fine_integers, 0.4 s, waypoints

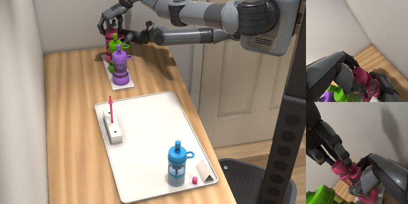R 720 -33 88, 51 82 -25, 85 -53 0, 50, tips 17 12 123, 26 78 125, 6 78 124, -14 43 57. L 724 -29 160, 4 7 -100, -77 -63 -8, 50, tips 16 -12 123, 26 -77 124, 6 -79 125, -14 -43 56. Camera -85 1511 1183, 28 -72 -64, -93 -37 0
71951,-3277,8845,-18383,-10173,-14238,5001,1707,1155,12347,2638,7807,12466,560,7805,12417,-1356,4289,5671,72395,-2916,16040,-27648,13117,-118,5018,1617,-1163,12348,2632,-7737,12441,560,-7924,12460,-1353,-4254,5628

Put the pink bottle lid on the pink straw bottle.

71955,-3287,8826,-18383,-10164,-14229,3554,1885,4238,11736,2542,6340,12240,560,6244,12011,-1347,4298,5674,72446,-2904,15076,-28320,13421,393,3533,1701,-2856,12152,2632,-7033,12343,560,-6952,12252,-1343,-4258,5620
